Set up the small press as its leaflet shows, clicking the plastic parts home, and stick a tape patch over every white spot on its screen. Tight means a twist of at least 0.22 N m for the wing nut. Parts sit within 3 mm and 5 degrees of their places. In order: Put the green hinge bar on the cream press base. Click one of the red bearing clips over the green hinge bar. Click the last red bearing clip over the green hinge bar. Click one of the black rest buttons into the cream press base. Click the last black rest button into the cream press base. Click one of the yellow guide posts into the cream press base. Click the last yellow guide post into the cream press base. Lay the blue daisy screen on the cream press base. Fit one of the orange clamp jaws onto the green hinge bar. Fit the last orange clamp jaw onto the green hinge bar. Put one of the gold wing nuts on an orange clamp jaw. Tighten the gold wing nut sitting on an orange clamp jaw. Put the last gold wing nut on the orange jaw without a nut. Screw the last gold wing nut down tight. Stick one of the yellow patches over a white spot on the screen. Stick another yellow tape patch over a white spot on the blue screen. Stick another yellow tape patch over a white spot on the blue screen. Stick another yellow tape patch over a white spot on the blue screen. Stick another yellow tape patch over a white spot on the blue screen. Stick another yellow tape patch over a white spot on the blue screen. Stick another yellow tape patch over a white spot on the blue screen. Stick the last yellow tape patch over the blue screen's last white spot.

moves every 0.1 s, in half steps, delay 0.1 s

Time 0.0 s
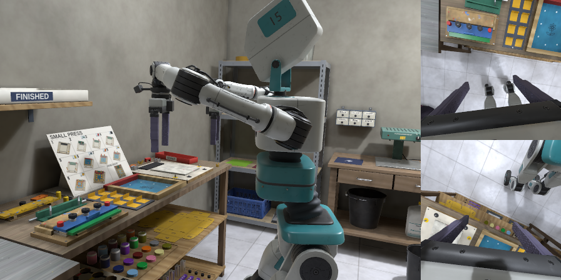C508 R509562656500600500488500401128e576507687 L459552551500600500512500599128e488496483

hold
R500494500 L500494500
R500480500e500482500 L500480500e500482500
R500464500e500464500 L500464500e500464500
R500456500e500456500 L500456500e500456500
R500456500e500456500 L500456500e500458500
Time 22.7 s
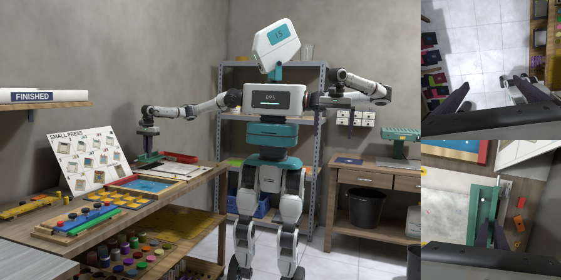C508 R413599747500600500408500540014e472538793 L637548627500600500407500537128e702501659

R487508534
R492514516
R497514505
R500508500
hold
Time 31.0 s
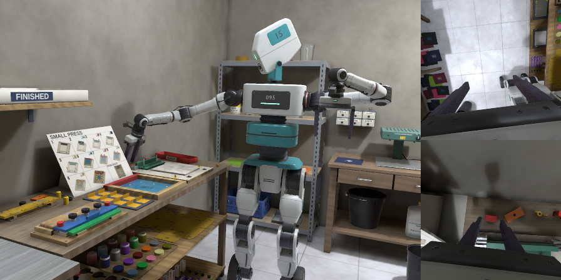C508 R387608736469593518548499588053e464540774 L637548627500600500407500537128e702501659

R492522506498500501500
R490530506
R490530506
R491522504
R495512503500498500460
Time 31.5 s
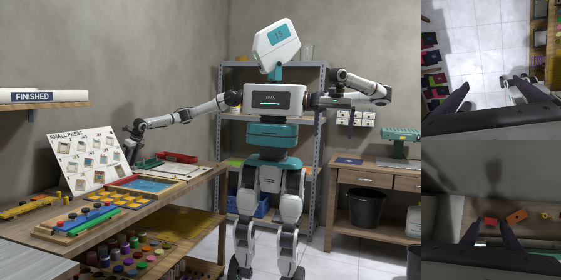C508 R385615738469593517548500588053e465542773 L637548627500600500407500537128e702501659

R498508501500498500460
R498506501500500500460
hold
R500500500500500500460
R500500500500500500490
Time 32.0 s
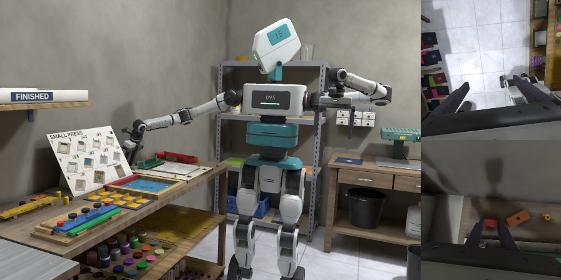C508 R385617738469594517547500588037e465543772 L637548627500600500407500537128e702501659

R500500500500500500490
R500500500500500500490
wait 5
R500480498
R502460499
R504438499
R505426497500496500500
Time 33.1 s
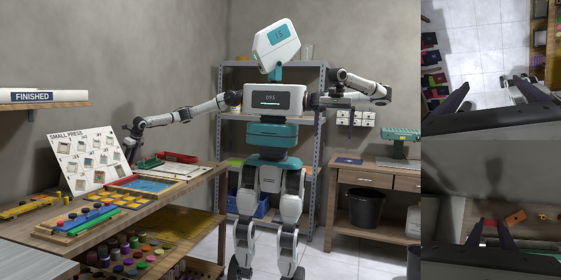C508 R385608738468593517547500588037e464539775 L637548627500600500407500537128e702501659

R508430494501482496500e493466519
R513446491500468490500e499472520
R516470485499452487500e500478523
R517490482499438487500e504488524
R517500480499430489500e509500523
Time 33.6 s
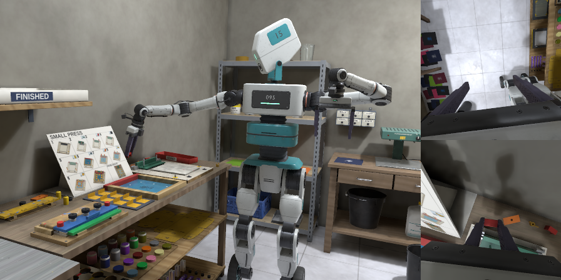C508 R389596735472596505512498599037e464532781 L637548627500600500407500537128e702501659

R517502480498430493500
R519502480497430495500
R519500480497430497500
R517500480494430500500
R517500480493430504500
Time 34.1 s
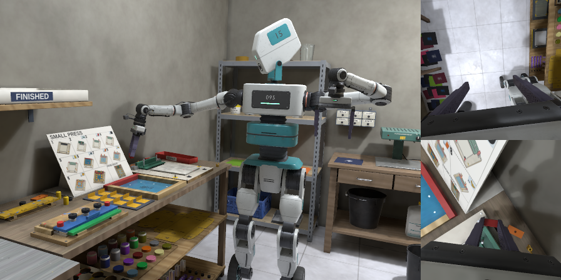C508 R394596729479596485447502585037e467535786 L637548627500600500407500537128e702501659

R519500480492430506500
R519502482492434508500
R514518487494448509500
R509534490496462507500
R506536493497480505500
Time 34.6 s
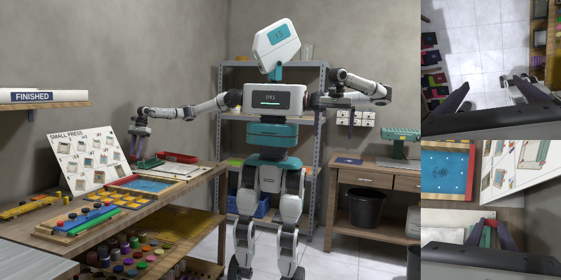C508 R398600725485594469410500544037e470540789 L637548627500600500407500537128e702501659

R503528497498494501500
R500516500500498500500
hold
R500502500
hold
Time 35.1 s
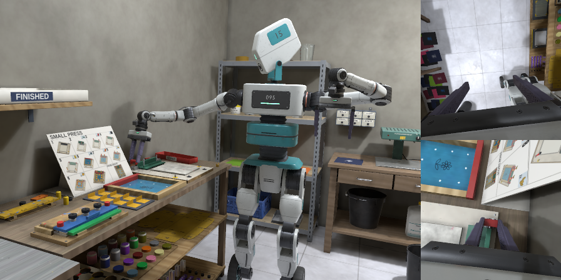C508 R398604724485593467409500542037e470541788 L637548627500600500407500537128e702501659

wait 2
R501506504
R502514507
R501518504
R500520502
R500516500
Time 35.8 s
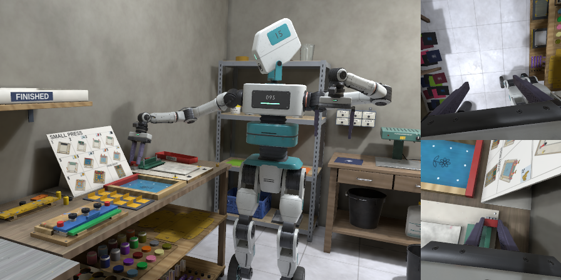C508 R398608725485593467409500542037e471543788 L637548627500600500407500537128e702501659

R500510500
R499506498
R499506496
R497508495
R497506495
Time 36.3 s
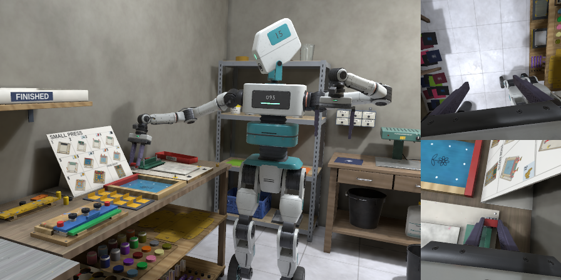C508 R398610724485593468409500542037e471543788 L637548627500600500407500537128e702501659

R499500496
R499502498
R500504500
R501504502
hold
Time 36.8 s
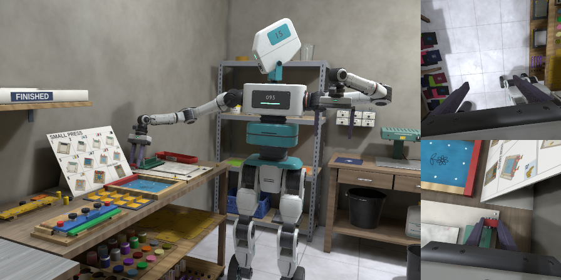C508 R398610724485593467409500542037e471543788 L637548627500600500407500537128e702501659

hold
R502514500
R502524500
R501536502
R501544502
hold
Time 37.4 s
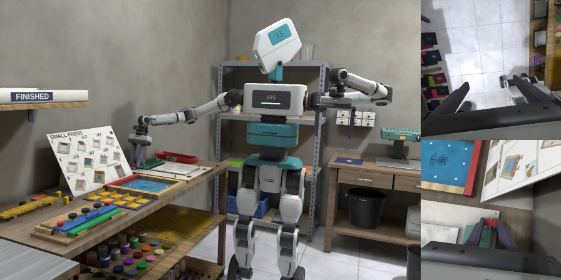C508 R398610725484593467409500541037e471543787 L638548627500600500407500537128e702500658

R501538502
R501526502
R502510500e504508501
R502502500
R500496500
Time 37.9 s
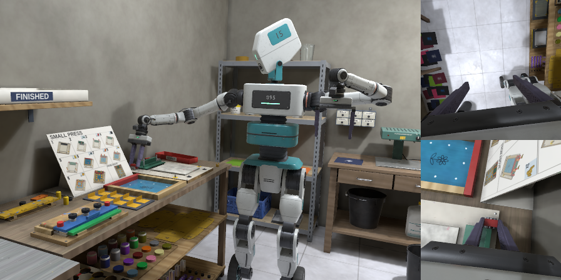C508 R398610725485593467409500541037e471544788 L637548627500600500407500537128e702501659

R500494500
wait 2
R500498500500500500513
R500500500
hold
R500498502
